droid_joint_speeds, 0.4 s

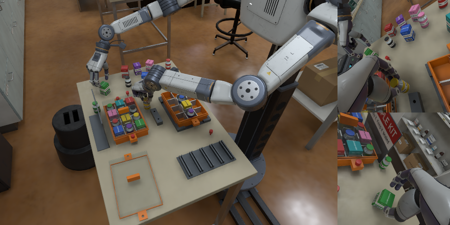R joints 48 34 -46 46 82 -49 -48, 682 -334 76, 2 1 -100, 79 61 2, 47, tips 15 16 124, 24 77 125, 7 78 125, -10 40 66, -21 39 60. L joints 50 4 -72 63 66 -49 -30, 536 -130 68, 1 -1 -100, -22 98 -2, 15, tips 15 -33 124, 24 -62 126, 6 -63 125, -10 -40 62, -21 -39 56. Torso joints 879. Base. Camera 769 579 761, -30 -62 -72, -90 43 0

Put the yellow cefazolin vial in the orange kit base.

[0.00, 0.00, 0.00, -0.02, 0.01, 0.00, -0.01, 0.51, 0.000, 0.000, 0.000, 0.000, 0.000, 0.000, 0.000, 0.000, 0.000, 0.000, 0.000, 0.000, 0.000, 0.000, 0.000, -0.10, 0.58, -0.06, 1.20, -0.19, -0.21, 0.37, 1.00, 0.000, 0.000, 0.000, 0.000, 0.000, 0.000, 0.000, 0.000, 0.000, 0.000, 0.000, -0.006, -0.001, 0.001, -0.004, -0.001, 0.000, 0.000, 0.000]
